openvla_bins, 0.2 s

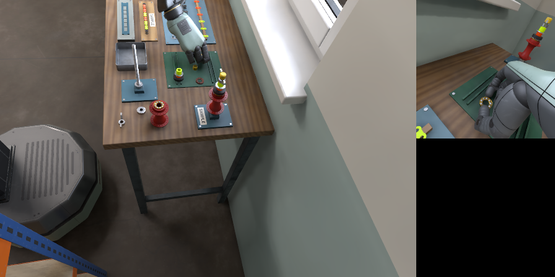R -31 -292 976, 16 40 90, 50 76 -42, 10, tips 23 35 128, 24 77 130, 8 53 85, -13 49 76. Base. Camera 1467, 13 -52 -85

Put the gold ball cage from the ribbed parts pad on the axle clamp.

127 124 115 129 125 124 0 128 130 128 128 126 128 128 128 125 128 128 127 128 128 128
